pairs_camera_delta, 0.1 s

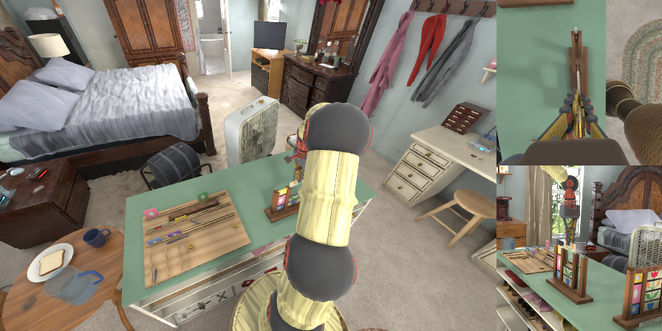R 254 65 941, 7 70 71, 40 63 -66, 3. Base. Camera 954, 0 -72 -69

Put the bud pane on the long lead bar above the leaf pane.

position x=+0 y=+1 z=+1 rotation rx=-0.8 ry=-1.0 rz=+1.1 grip=-3 | base forward=+0 left=+0 turn_left=+0.0
